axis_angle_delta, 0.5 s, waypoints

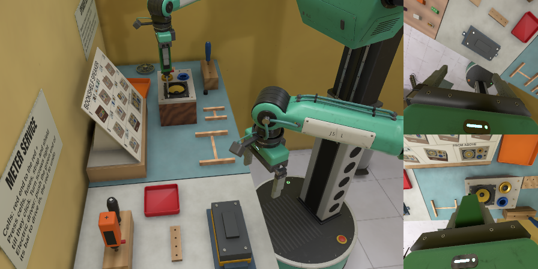R 518 -409 317, 0 1 -100, -23 -97 -1, 42. L 551 290 333, 0 0 -100, 0 -100 0, 110. Base. Camera 938 737 963, -34 -68 -65, -89 46 -1

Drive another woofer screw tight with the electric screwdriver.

right position: 0.0 0.0 -0.7; rotation: -0.69 -0.72 -0.06 0.4; gripper: 3.2
left position: -0.1 0.0 0.0; rotation: -0.96 -0.23 0.18 0.1
base: 0.0 0.0 0.0
